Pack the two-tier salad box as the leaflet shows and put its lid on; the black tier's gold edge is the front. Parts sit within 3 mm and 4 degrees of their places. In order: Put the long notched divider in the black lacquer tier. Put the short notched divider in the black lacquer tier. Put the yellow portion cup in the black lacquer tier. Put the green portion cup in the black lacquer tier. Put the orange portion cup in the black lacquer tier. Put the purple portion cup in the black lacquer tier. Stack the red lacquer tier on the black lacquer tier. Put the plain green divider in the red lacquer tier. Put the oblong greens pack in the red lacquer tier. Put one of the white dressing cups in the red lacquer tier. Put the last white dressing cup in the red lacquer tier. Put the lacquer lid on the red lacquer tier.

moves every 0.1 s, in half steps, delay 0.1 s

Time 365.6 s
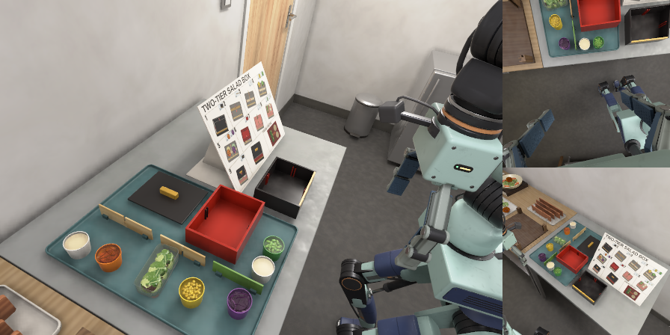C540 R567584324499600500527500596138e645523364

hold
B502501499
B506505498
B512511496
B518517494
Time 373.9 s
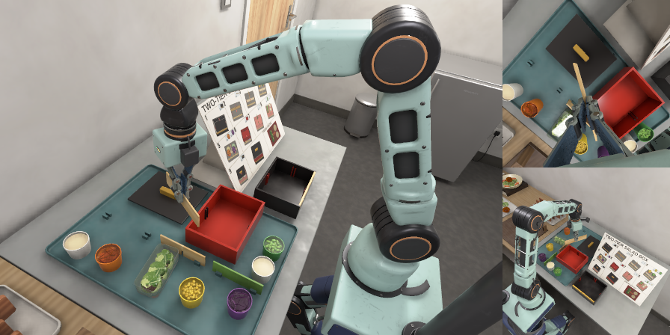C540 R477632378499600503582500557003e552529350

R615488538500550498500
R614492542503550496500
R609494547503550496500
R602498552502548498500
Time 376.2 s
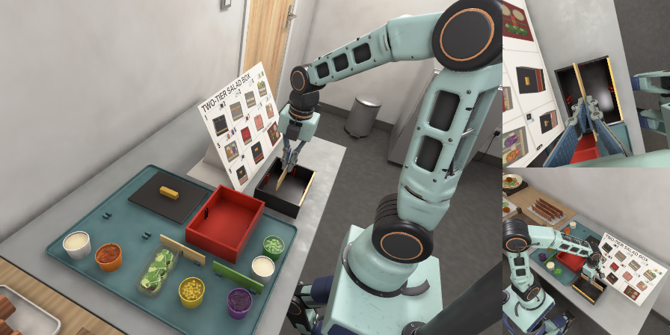C540 R545639423503600507591500459003e580522354

R511506494
R505508497
R498510498
R498512498
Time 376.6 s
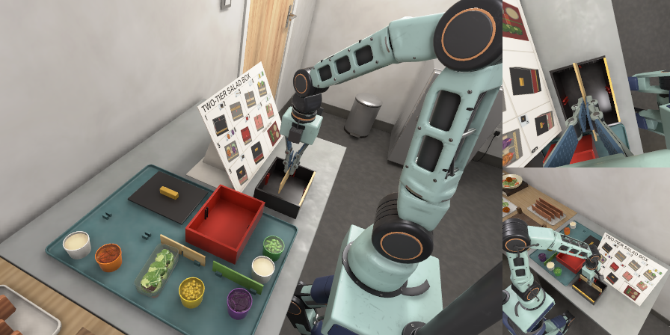C540 R547641422503600506591499459003e581521354

R498512498
R498512498498500502500
R500510498495500503500
R502510500493500503500
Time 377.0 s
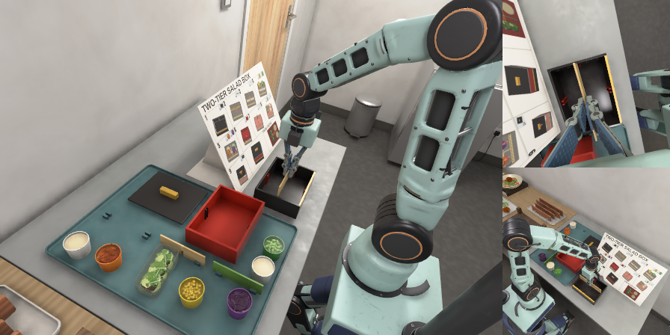C540 R547643421503600504591499459003e579522355

R502512502493500503500
R501516504493500503500
R501520504
R502524502
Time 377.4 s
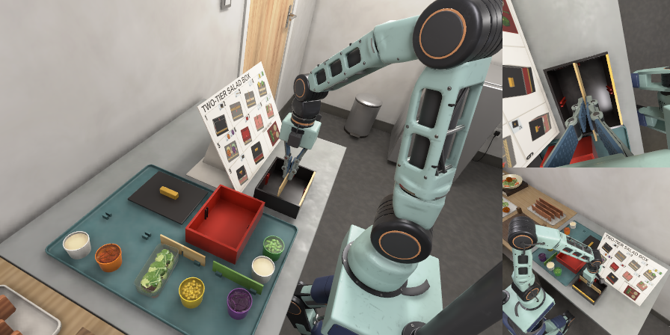C540 R547646422501600499591499459003e575523358

R500530500
R500532500
R500528498
R500520498
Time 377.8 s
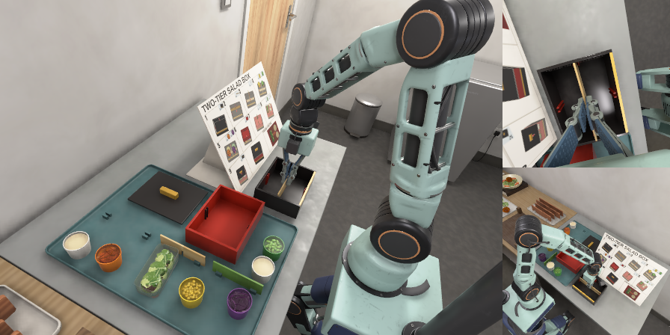C540 R547653422501600499591499459003e571524361

R502514500
R502508502
R500504500
hold
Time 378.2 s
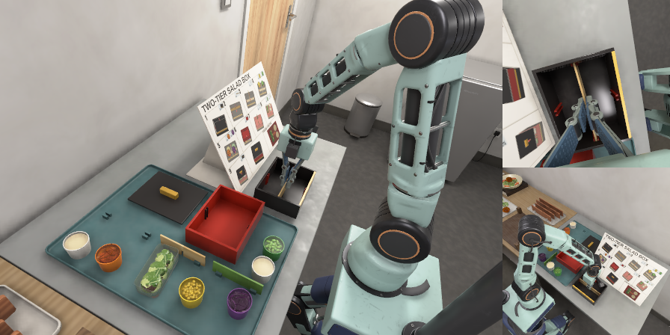C540 R547656422501600500591499459003e569525363

hold
hold
R500500500500500500510
hold
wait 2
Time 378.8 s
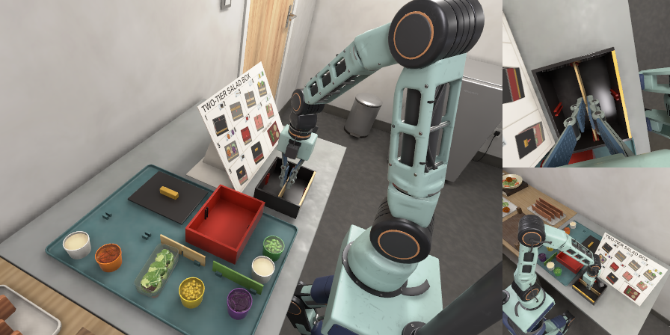C540 R547656422501600500591499459013e569525363

hold
hold
R500484500
R500470500
R500456500
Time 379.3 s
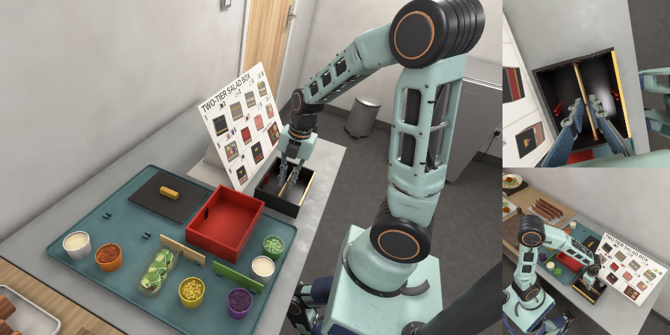C540 R547655422501600500591499459016e570525362

R496452497
R481460480500494500500
R463474461500486500497
R442484440498468500500
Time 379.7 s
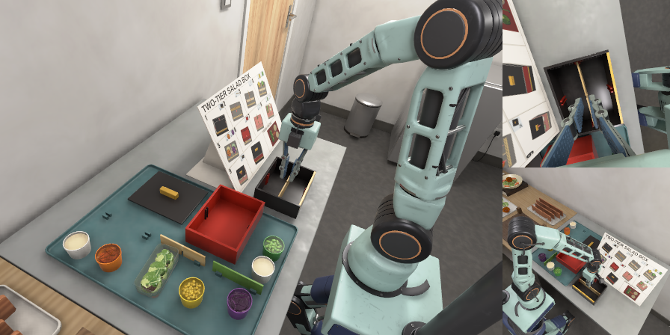C540 R546645420500600500592500460016e576522357

R430490426498450500500
R426494419500442500500
R426496419500438500500
R424498419498434502500
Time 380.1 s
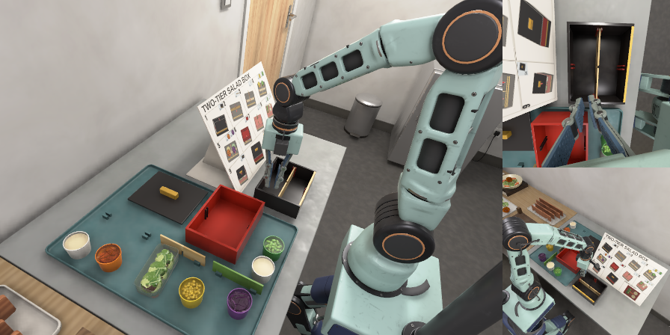C540 R531643405501600500600499492013e579522353

R424500419498434502500
R426502419498436502500
R424502419498436502500
R424502419498436502500
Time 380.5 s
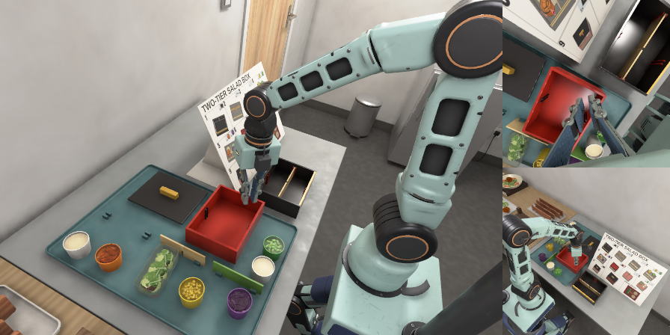C540 R514642387501600501591499541013e575522351

R424504419500434502500
R424506419500436502500
R425506421498440502500
R432506428498456502500e452514483
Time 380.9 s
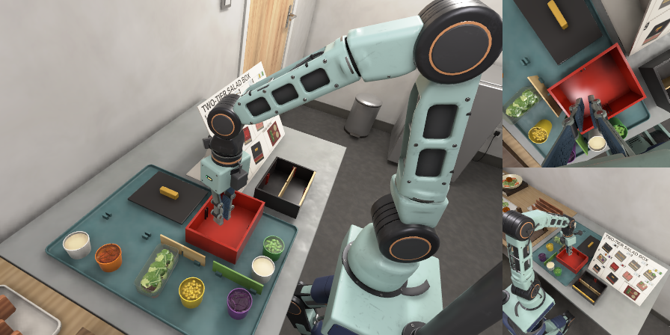C540 R497643370501600501561499579013e566524349

R441506436498474502500
R457506455
R474504475500498502500
R488502490
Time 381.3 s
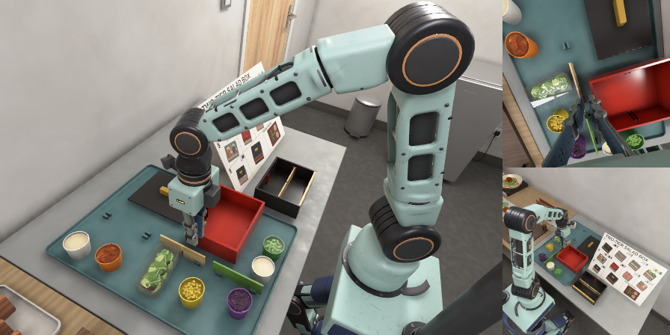C540 R484644356501600500541499591013e556527346

hold
R500500500
hold
hold
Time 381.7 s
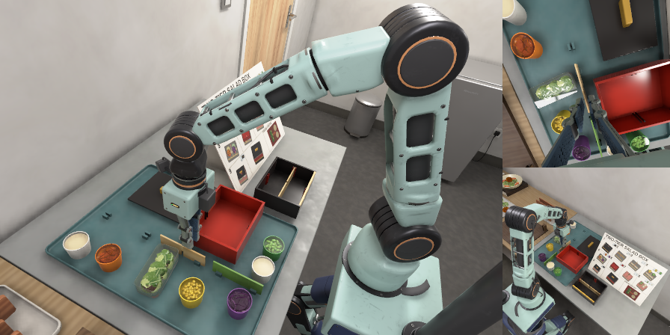C540 R482645355500600500541500591013e555527345

hold
hold
R498510498
R499524496
R498540498
